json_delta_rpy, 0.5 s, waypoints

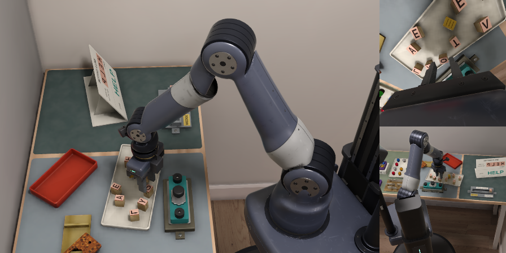R 365 -264 60, 0 0 -100, -81 -59 0, 34. Base. Camera 670 630 1252, -30 -63 -72, -91 42 2

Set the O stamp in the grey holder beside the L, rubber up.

{"arm": {"position": {"x": -0.1, "y": -2.3, "z": -25.2}, "rotation": {"roll": 0.4, "pitch": 0.3, "yaw": 0.0}}, "base": {"forward": 0.0, "left": 0.1, "turn_left": 0.0}}
